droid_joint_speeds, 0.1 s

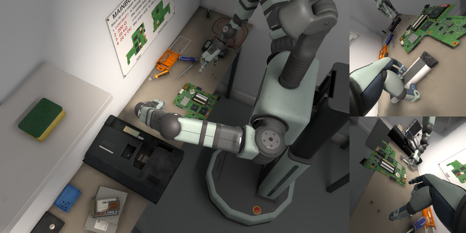R joints 137 41 -20 126 -34 -6 -98, 383 -245 820, 9 15 -98, 55 82 18, 60, tips 12 -10 103, 13 89 104, 5 36 62, -9 34 56. L joints 100 12 33 72 -3 -36 -96, 528 39 756, -1 0 -100, 7 100 0, 24, tips 13 -15 91, 13 -64 91, 5 -38 53, -9 -36 47. Torso joints 673. Base. Camera 181 649 1971, 20 -45 -87, -94 -34 -4

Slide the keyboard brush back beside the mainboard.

[-0.01, 0.00, 0.01, -0.01, 0.00, 0.00, 0.00, 0.24, 0.000, 0.000, 0.000, 0.000, 0.000, 0.000, 0.000, 0.000, 0.000, 0.000, 0.000, 0.000, -0.01, -0.02, -0.03, -0.02, -0.03, -0.01, 0.04, 0.90, 0.000, 0.000, 0.000, 0.000, 0.000, 0.000, 0.000, 0.000, 0.000, 0.000, 0.000, 0.000, 0.001, 0.000, 0.000, 0.00]
